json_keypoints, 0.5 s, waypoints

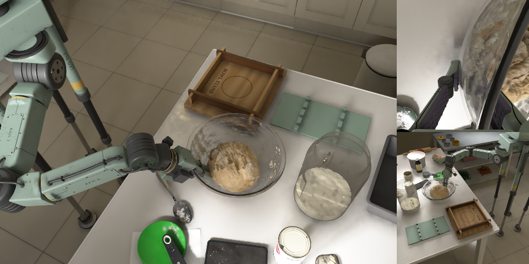R 753 64 45, 32 48 -82, 48 66 58, 8. Base. Camera 1069 -302 912, -39 45 -81, 81 58 -6
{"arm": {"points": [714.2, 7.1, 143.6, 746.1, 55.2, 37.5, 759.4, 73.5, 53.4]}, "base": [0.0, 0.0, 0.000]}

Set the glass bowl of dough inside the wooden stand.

{"arm": {"points": [708.4, -0.3, 201.8, 747.8, 56.5, 103.2, 756.7, 69.0, 116.0]}}
